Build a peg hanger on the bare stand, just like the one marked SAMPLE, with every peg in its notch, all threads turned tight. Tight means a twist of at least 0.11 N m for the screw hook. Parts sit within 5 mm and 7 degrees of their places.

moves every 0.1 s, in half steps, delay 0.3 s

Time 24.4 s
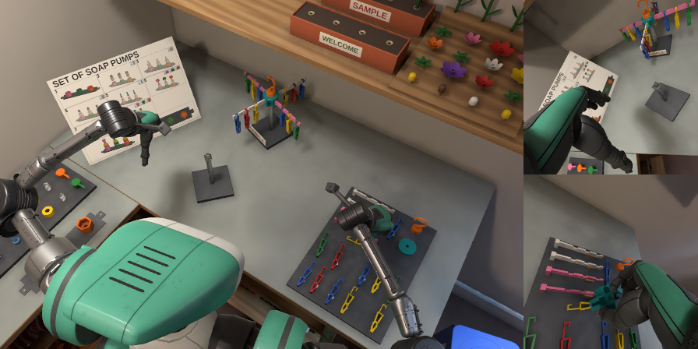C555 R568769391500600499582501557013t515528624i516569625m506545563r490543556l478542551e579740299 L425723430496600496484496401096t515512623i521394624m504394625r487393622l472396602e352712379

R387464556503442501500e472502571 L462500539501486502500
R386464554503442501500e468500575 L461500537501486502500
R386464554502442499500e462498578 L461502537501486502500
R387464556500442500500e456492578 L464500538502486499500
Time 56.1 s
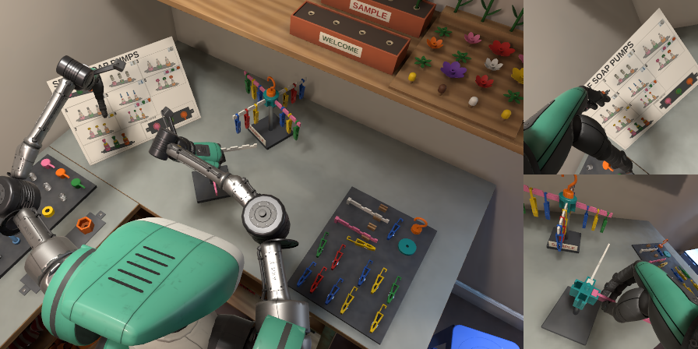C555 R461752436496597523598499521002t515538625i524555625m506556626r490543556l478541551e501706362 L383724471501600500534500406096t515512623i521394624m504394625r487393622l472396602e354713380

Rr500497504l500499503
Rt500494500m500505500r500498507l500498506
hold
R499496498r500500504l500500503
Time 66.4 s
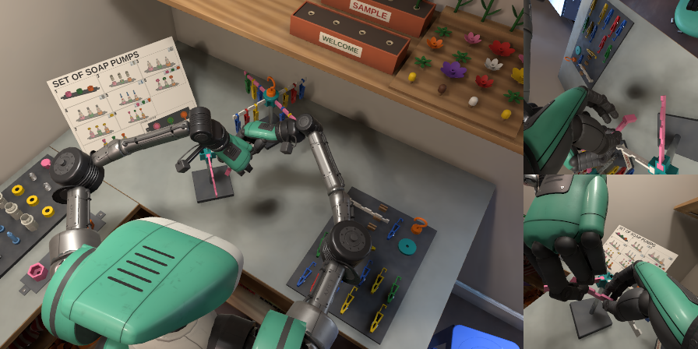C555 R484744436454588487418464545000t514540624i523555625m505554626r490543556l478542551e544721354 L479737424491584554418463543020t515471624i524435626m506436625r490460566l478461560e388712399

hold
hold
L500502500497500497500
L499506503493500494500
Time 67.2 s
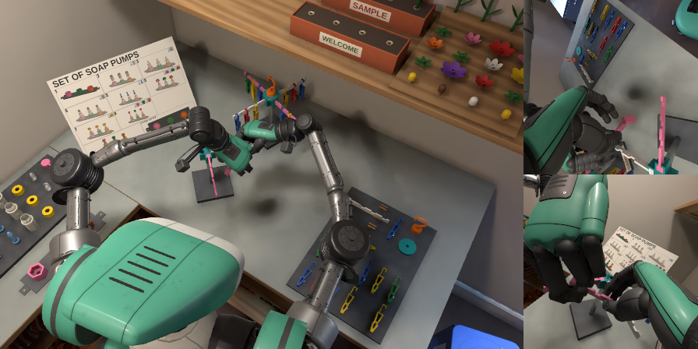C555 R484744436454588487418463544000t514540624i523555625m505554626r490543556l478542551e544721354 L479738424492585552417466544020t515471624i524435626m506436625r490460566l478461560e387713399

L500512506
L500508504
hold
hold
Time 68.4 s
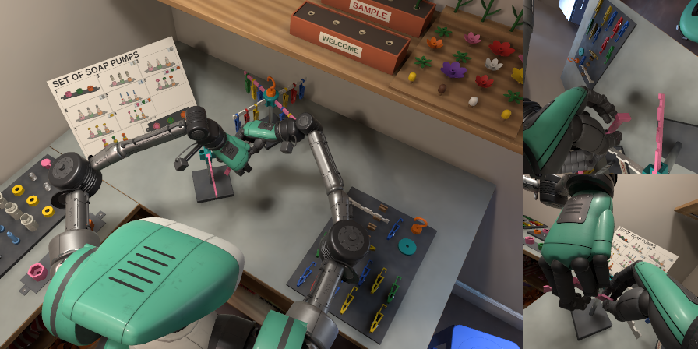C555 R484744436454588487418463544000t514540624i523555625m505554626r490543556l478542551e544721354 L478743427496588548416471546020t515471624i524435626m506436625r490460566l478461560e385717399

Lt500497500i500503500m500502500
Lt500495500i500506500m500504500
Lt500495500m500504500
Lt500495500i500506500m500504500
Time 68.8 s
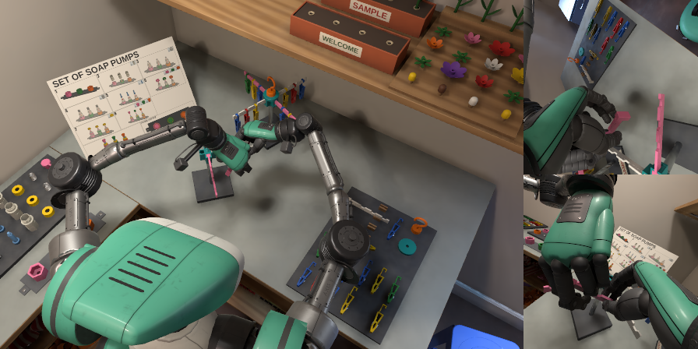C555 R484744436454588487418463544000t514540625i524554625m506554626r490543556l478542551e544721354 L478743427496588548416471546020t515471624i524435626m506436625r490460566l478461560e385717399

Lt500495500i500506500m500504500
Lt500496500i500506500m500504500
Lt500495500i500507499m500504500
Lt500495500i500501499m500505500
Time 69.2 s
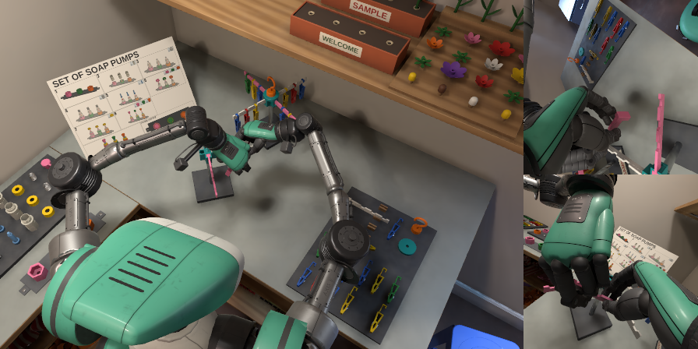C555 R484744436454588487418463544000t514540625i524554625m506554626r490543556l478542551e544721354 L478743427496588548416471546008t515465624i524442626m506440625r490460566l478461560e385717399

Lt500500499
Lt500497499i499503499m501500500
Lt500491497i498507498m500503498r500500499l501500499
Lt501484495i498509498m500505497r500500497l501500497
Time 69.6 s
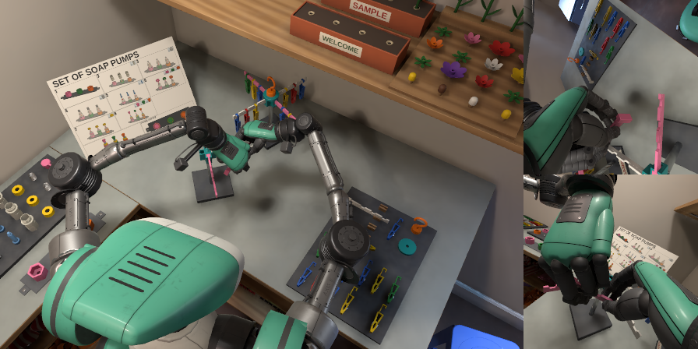C555 R484744436454588487418463544000t514540625i524554625m506553626r490543556l478542551e544721354 L478743427496588548416471546002t515462625i525445626m506445626r490460566l478461560e385717399

Rt501518493 Lt502480493i497510497m499508496
Li498510496r500500497
Lt502482493i497511496r500500497l501500497
hold
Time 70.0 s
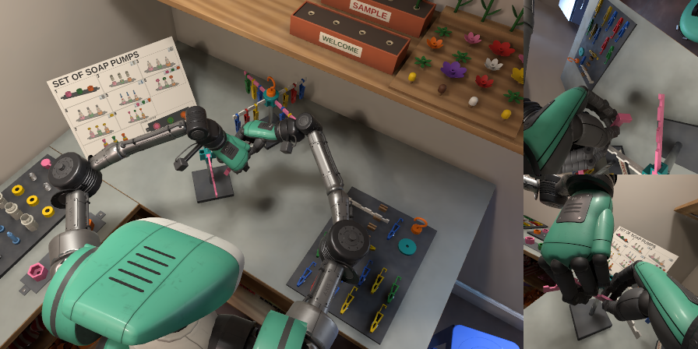C555 R484744436454588487418463544000t514540625i524554625m506553626r490543556l478542551e544721354 L478743427496588548416471546000t515460625i524446626m507445625r490460565l479461558e385717399

Lr500500497
Rt501514495i498494497m500493496 Lr500500497l500500498
Rt500505499i499498499m500497499
Rt500499500i500501500m500501500 Lr500499497l500500498
Rt500499500i501501500
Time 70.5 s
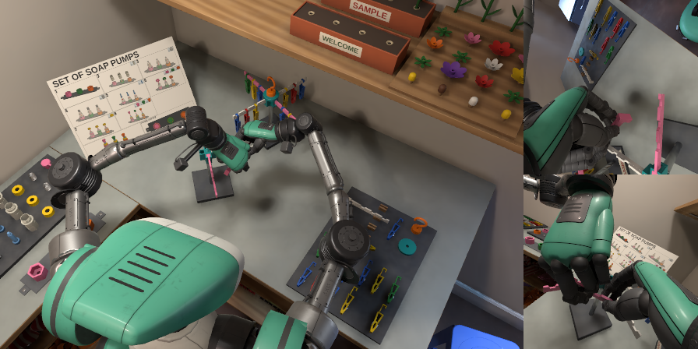C555 R484744437454588487418463544000t514540625i524554625m506553626r490543556l478542551e544721354 L478743427496588548416471546000t515460625i523446626m506445625r490460561l479461555e385717399

Rt500499500i501502500m500502500
Rt500498500i500503500m500503500 Lr500499499l500499499
Rt500494499i500506500m500507499r500499501l500499501
Rt500491499i500509500m500509499r500499502l501498503
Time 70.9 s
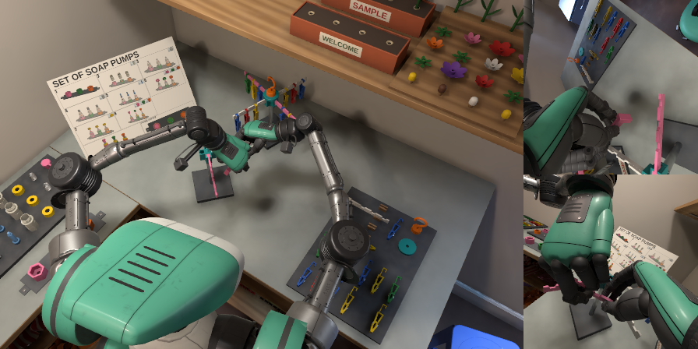C555 R484744436454588487418463544003t514537625i524556625m506555626r490543556l478542551e544721354 L478743427496588548416471546000t515460625i523447626m506445625r490460558l479460553e385717399

Rt501493499i500506500r500498506l501498505 Lr499499499l500499499
Rr500499504
R500498500t501499500m500501500r500497504
R503494501r500499505l500500502 Lr500498499l500499500
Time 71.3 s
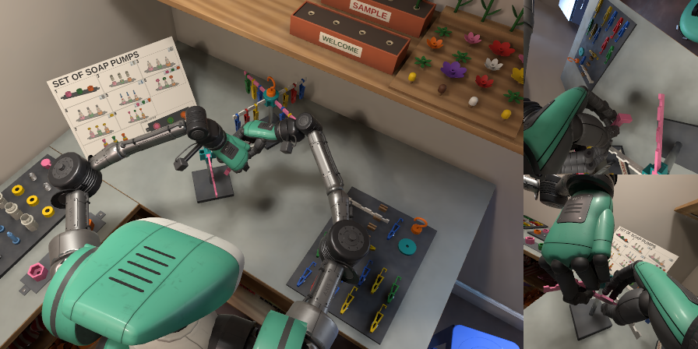C555 R484744436454588487418463544013t514533625i524561625m506561625r490542557l478541552e544721354 L478743427496588548416471546000t515460625i523447626m506445625r490459557l479460552e385717399

R507486501
R520476501501502497500l500500502
R535470501500510494500l500500502 L498498501500498500500
R562486495497528482500r500500501 L490494508501492497500
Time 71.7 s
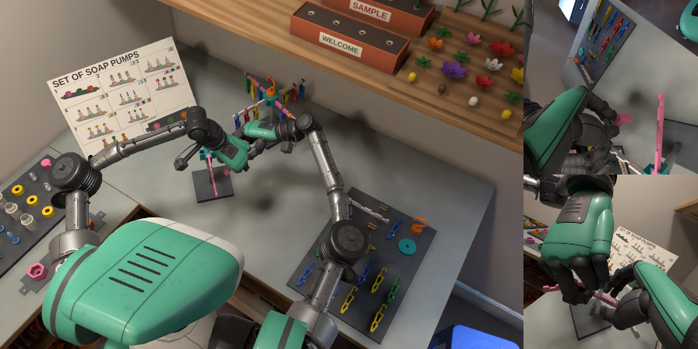C555 R484743437454588486418463544021t515529624i524564625m506565625r490540563l479539556e544721355 L478743427496588548416471546000t515460625i523447626m506445625r490458556l478459551e385717399

R587514487495546472500e589470437 L481492518501484493500
R606536479496560463500 L474490527503476490500
R611548477494566459500 L471490535502470488500
R611550477494570457500 L468488539503468486500
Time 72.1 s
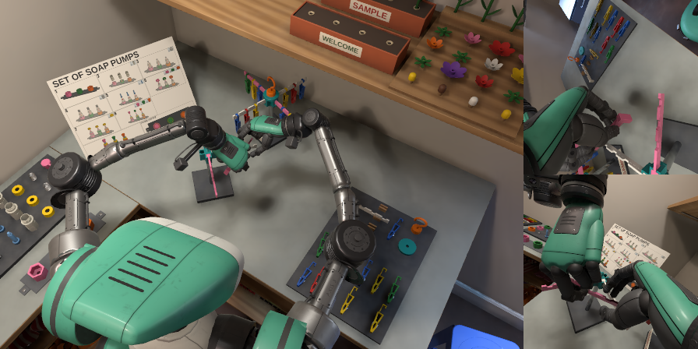C555 R489739437456589488419466548021t515529624i524564625m506565625r490540566l478539559e548718352 L478743427495588548415471545000t515460625i523447626m506445625r490457556l478458551e384717398

R610552478494570457500e539444437 L466490539503466486500
R610552480494570457500e520440453 L465490542503468486500
R611554482493570455500e506452472 L468490543503468486500
R614556483493572455500e494466491 L468492543503468486500
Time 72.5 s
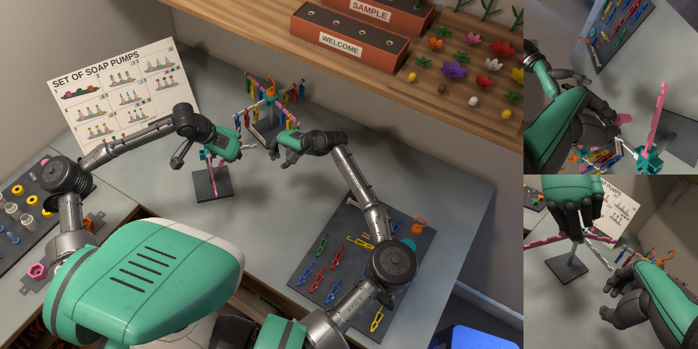C555 R514749433482598499445490583021t515529624i524564625m506565625r490540566l478539559e565710336 L472741434493588548406478526000t515460625i523447626m506445625r490457556l478458551e378717396

R614558485493572455500e487480511 L468494543503468486500
R616558488493572455500e478486526 L468494545503470486500
R614558489493572455500e469494540 L471494546503470486500
R607558488494566457500e465512548 L472498543503472486500
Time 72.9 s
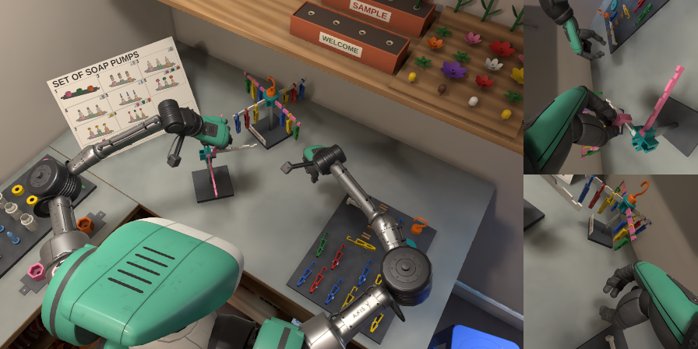C555 R538760429512599497491505599021t515529624i524564625m506565625r490540566l478539559e568700328 L465739443490587548401487503000t515460625i523447626m506445625r490457556l478458551e372718394

R595558490493558462500e472538548 L474506538504474488500
R564556494496540474500e481548538 L481518527503482492500
R532556494497522486500e486544529 L488536513502490495500
R510542498e490522517 L495532504
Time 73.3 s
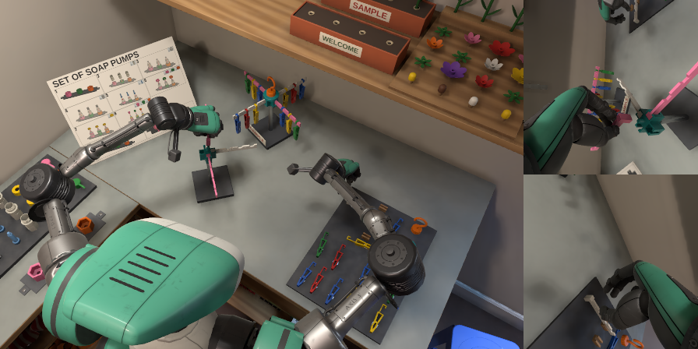C555 R563772425535592481540504592021t515529624i524564625m506565625r490540566l478539559e563700335 L459738452489588547402497482000t515460625i523447626m506445625r490457556l478458551e369719392

R502526499e494514511 L497522499
R498510501 L500508500t502483494i499510496m499508496
hold
R499500498
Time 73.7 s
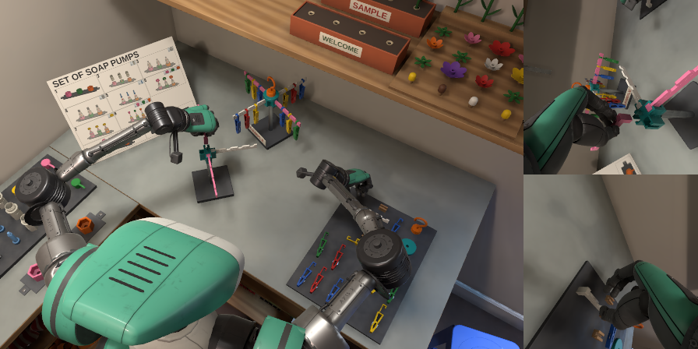C555 R572782424541586472557500582021t515529624i524564625m506565625r490540566l478539559e560707341 L456744456489588547404502473000t515460625i523447626m506445625r490457556l478458551e366721390

hold
R500500500500502500500 L499500498i497507497
R500504500 L501500497502498499500
R500508500 L500502496504498499500
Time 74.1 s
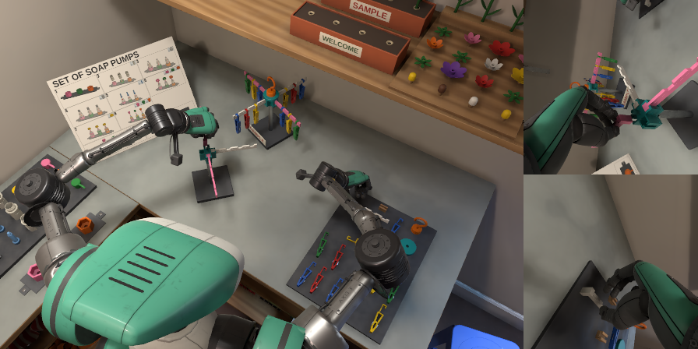C555 R572783424542586472557500582021t515529624i524564625m506565625r490540566l478539559e560708341 L456745456489587547404502473000t515461625i525448626m506445625r490457556l478458551e366721390

R502510499498502501500 L500504496504496500500
R502512499 L500504496504496500500i498509496
R502512499 L501504497506496498500
R500512500 L501504497506496498500
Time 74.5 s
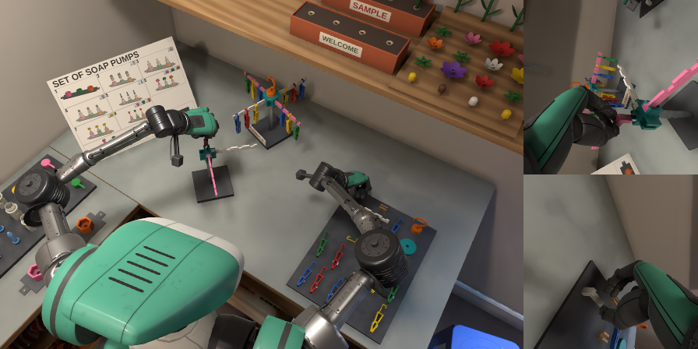C555 R572784424541586471557500582021t515529624i524564625m506565625r490540566l478539559e560709341 L456745455489587548404503473000t515460625i524447626m506445625r490457556l478458551e365722390

R499510498500502500500 L501504497
R499510498 L499504498
R500512500 L500506500
R500510500 L500508500
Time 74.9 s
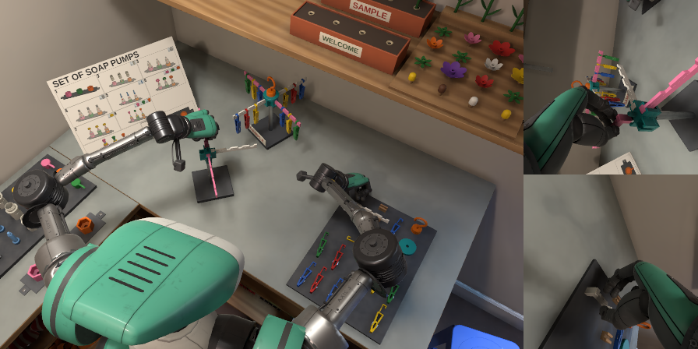C555 R572787424541586470558501581021t515529624i524564625m506565625r490540566l478539559e560710342 L456746455488585551405505470000t515460625i524447626m506445625r490457556l478458551e364722389

R500508500 L500508500
L497510499
L499512498
L500512500
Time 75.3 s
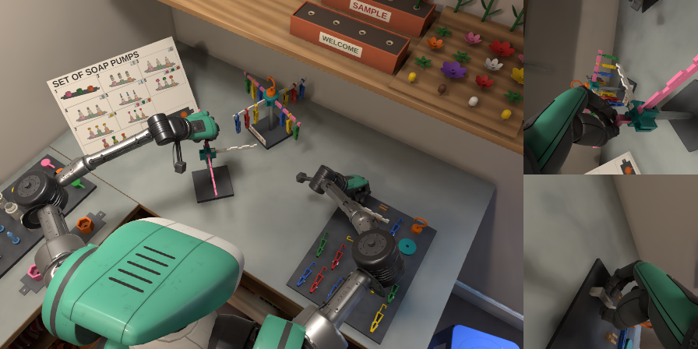C555 R572789424541586470559501581021t515529624i524564625m506565625r490540566l478539559e559711343 L456747455488585551405505470000t514460625i524447625m506445625r490457556l478458551e364723389

L500510500
L498510501
L498510501
L500508500
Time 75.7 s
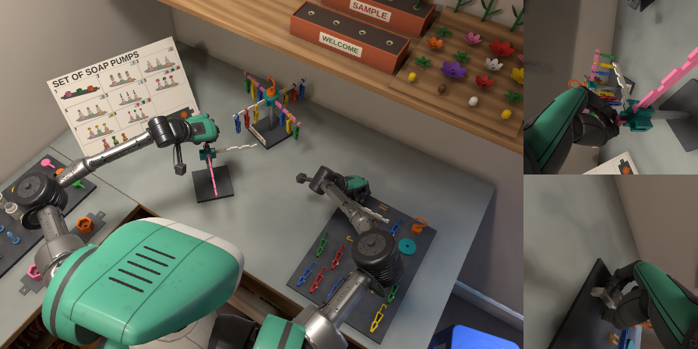C555 R572790424541586470559501581021t515529624i524564625m506565625r490540566l478539559e559712343 L456750455488585551405505470000t514460625i524447625m506445625r490457556l478458551e364723389

L500506500
L499504498t504483493
hold
hold
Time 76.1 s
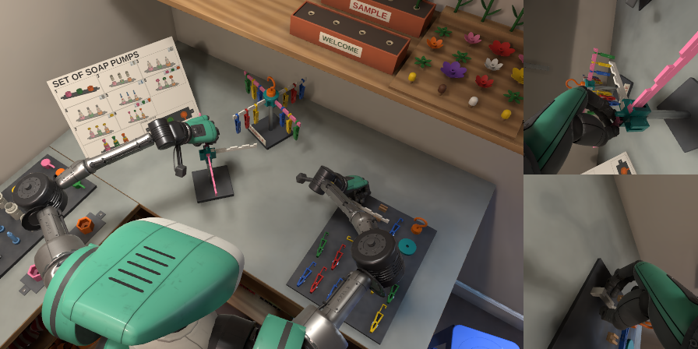C555 R572790424541586470559501581021t515529624i524564625m506565625r490540566l478539559e559712343 L456752455488585551405505470000t514460625i524447625m506445625r490457556l478458551e364724388

hold
hold
hold
hold
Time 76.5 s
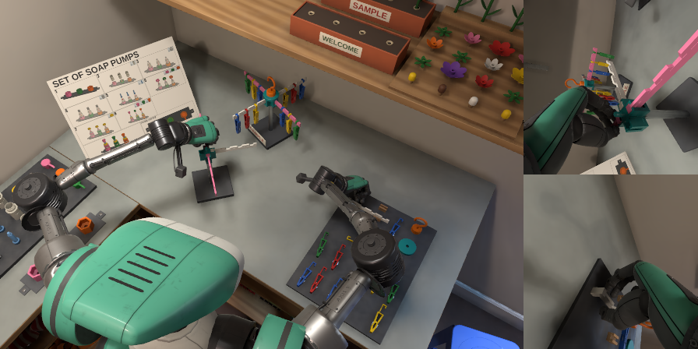C555 R572790424541586470559501581021t515529624i524564625m506565625r490540566l478539559e559712343 L456752455488585551405505470000t515461624i524447625m506445625r490457556l478458551e363724388

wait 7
L500500500499498498500
L498502501499496496500
L498504501
hold
hold
L500500500
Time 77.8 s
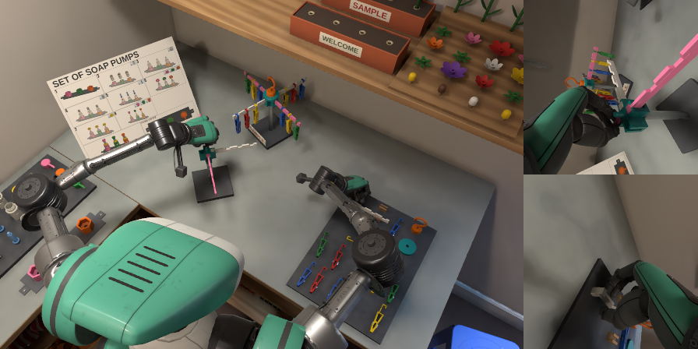C555 R572790424541586470559501581021t515529624i524564625m506565625r490540566l478539559e559712343 L456753455489586550405506468000t515461624i524447625m505445625r490457556l478458551e363724388

hold
hold
hold
Li498508497m500509495
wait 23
Rt500503500i500498500m500497500 Lt502487496i498506498m499506497
Rt500505500i500497500m500495500 Lt501496499i499502499m500502499
Lt500501500i500499500m500499500
Rt500504500i500497500m500495500 Lt500501500i500498500m500498500
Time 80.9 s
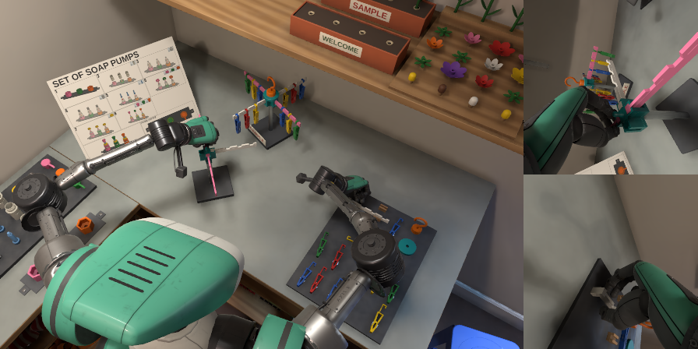C555 R572790424541586470559501581021t515529624i524564625m506565625r490540566l478539559e559712343 L456753455489586550405506468000t515461625i525447625m506445625r490457556l478458551e363725388

Rt500504500i500497500m500495500 Lt500502500i500498500m500498500
Rt500504500i500497500m500495500 Lt500502500i500497500m500498500
Rt500504500i500496500m500495500 Lt500506500i500493500m500494500r500501502l500501501
Rt500504500m500495500 Lt500507500i500491500m500493500r500502504l501502503
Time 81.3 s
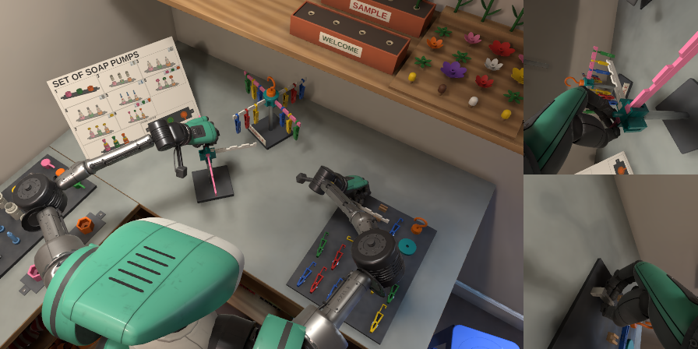C555 R572790424541586470559501581011t515534624i524561625m506559625r490540566l478539559e559712343 L456753455489586550405506468003t515463625i524446626m506443625r490457556l478458551e363725388

Ri500496500m500498500 Lr500504505l501502506
Rt500499500i500496501m500500499 Lr500502506l501501503
Ri500496500 Li499499500r500500504l500500502
Ri500495500 Lr500500502l500500502
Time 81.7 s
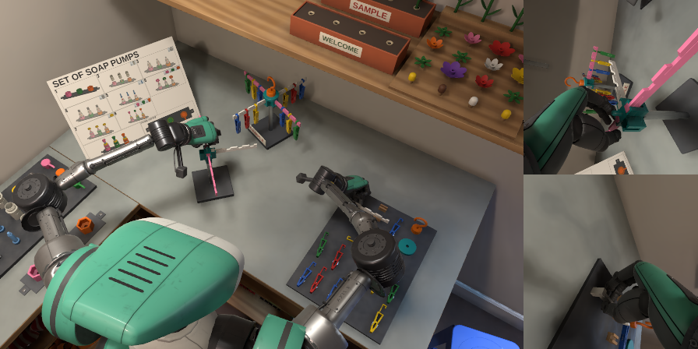C555 R572790424541586470559501581003t515537625i524557625m506554626r490540566l478539559e559712343 L456753455489586550405506468014t515468625i524440625m506438625r490458557l478459552e363725388

Rt500510498i499498499m500496499r500500499 Lr500500502
Rt501517495i498497498m500493498r500500497l501500498 Lr500500502
Rt502521492i498495496m499491496 Lr500500502l500500502
Rt502518493i498493497r500500497l501501497 Lr500500502
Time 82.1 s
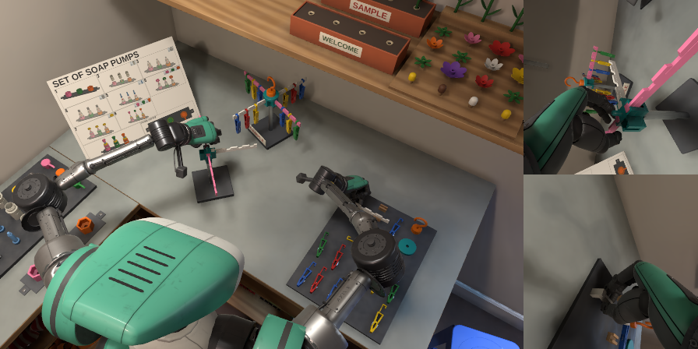C555 R572790424541586470559501581003t515536625i524553626m506554625r490540566l478539559e559712343 L456753455489586550405506468020t515470625i524436625m506436625r490460563l478460557e363725388

Ri498491497m499490495r500500497
Rr500500497l500500498 Ll501501501
Rr500500497l500500498
L499498498
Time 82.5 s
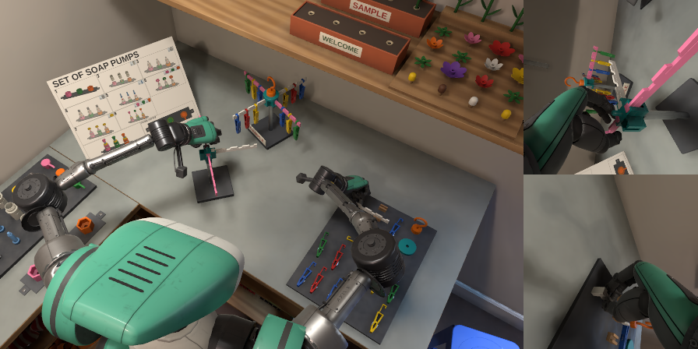C555 R572790424541586470559501581000t515540624i523554625m506554625r490540563l479540556e559712343 L456753455489586550405506468020t515471625i523436625m506436625r490460566l478460559e363725388

R500494500m499490495r500500497l500501498 L499490498
R500486500 L500480500
R497464499500498500500 L500460500
R492446497500494500500r500501498l500501498e506468489 L499450498
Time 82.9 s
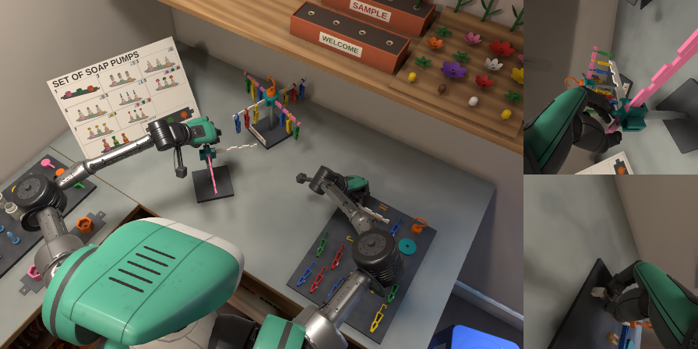C555 R572790424541586470559501581000t515540624i523554625m507554625r490540560l479540554e559712343 L455753455489586550405506468020t515471625i523436625m506436625r490460566l479461560e363725388

R472430494497480499500 L501454497
R446430489494460496500 L499470498
R414434485491438495500m499490495r499502499
R396442481489422494500e522454457
